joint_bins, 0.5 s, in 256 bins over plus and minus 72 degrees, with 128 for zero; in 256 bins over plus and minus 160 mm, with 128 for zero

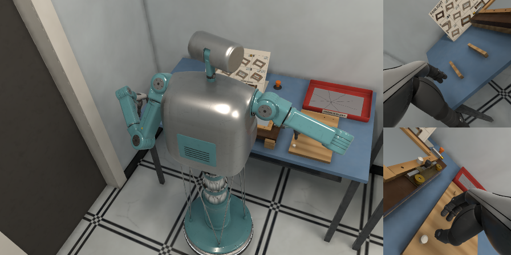R joints -14 74 -28 123 11 -43 68, 331 -358 96, 0 0 -100, 100 0 0, 29, tips 15 25 124, 24 69 125, 6 69 125. L joints -33 9 71 130 66 -89 -38, 151 490 195, 0 0 -100, -100 0 0, 96, tips 15 12 123, 21 -106 124, 4 -106 125. Torso joints 426. Base. Camera -910 -423 1401, 60 35 -72, 41 -91 -9

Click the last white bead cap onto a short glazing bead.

121 117 126 119 113 134 130 76 128 128 128 128 128 128 128 128 128 128 128 128 128 128 128 128 255 128 128 128 128 128 128 128 128 128 128 128 128 128
